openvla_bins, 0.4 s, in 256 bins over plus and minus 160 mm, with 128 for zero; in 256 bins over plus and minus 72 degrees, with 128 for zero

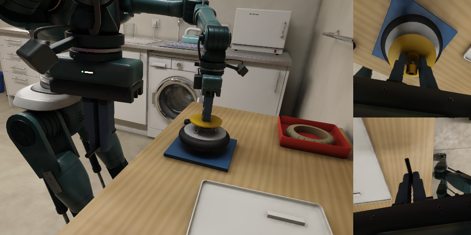R -111 34 363, -7 92 39, -98 -14 15, 6. L 84 -6 703, -7 92 38, -6 37 -93, 25. Base. Camera 371, 6 -92 -38

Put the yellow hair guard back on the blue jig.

128 128 128 128 128 128 0 128 122 125 128 128 128 48 128 128 128
